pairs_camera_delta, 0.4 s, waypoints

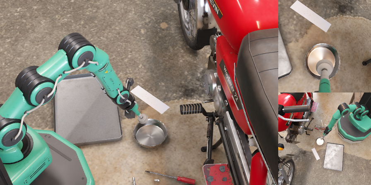R 17 110 1813, 35 40 85, 94 -10 -33, 40. Camera 1577, -2 -66 -75

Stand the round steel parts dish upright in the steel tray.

position x=+0 y=+40 z=+45
